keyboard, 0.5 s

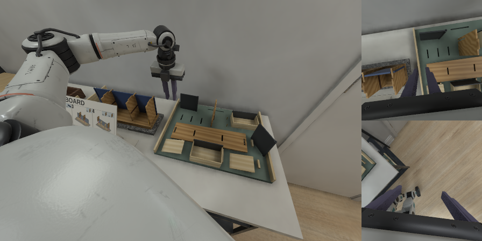R 455 243 -151, 0 100 0, 37 0 -93, 128. L -47 369 533, 3 99 15, 97 1 -26, 24. Base. Head 43 45. Camera 1364, 0 71 71, 100 0 0

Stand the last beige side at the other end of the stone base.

L> d131 f6 w3 i11 l3
